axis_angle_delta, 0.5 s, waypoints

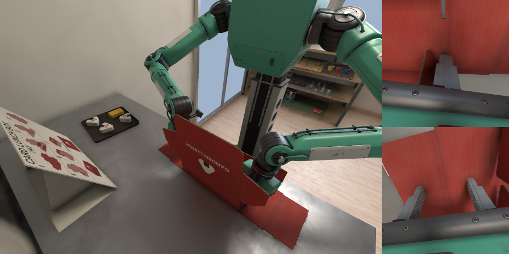R 555 -60 15, 0 0 -100, -1 100 0, 69. L 580 264 23, 23 -7 -97, 18 98 -3, 0. Base. Camera 940 350 570, -58 -54 -62, -68 73 0

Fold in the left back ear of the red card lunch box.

right position: 0.1 0.0 -0.8; rotation: -0.57 -0.82 -0.06 0.2; gripper: 6.9
left position: 2.8 -5.5 -0.1; rotation: -0.54 -0.63 0.56 7.1
base: 0.0 0.0 0.0
